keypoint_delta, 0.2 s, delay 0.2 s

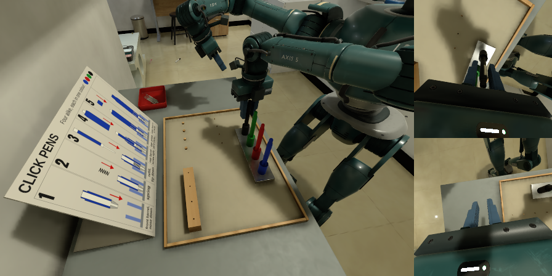R 44 324 699, 50 85 14, 25 1 -97, 20. L 120 393 492, 0 100 0, 94 0 34, 24. Base. Camera 503, -2 72 70, 100 3 0

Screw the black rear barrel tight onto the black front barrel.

R500500500 L500500500485500490515500510 B500500500
